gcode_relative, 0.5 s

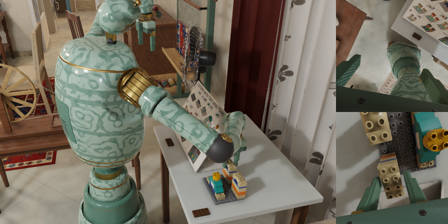R 447 -319 88, -1 0 -100, -95 30 0, 42. L 352 225 483, 1 2 -100, 1 -100 -2, 110. Base. Camera -320 -1088 932, 45 75 -49, 85 -52 -1

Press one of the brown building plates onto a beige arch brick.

T1 G91 G1 X0.3 Y0.4 Z9.4 A0.0 B0.0 C0.0 S41.9
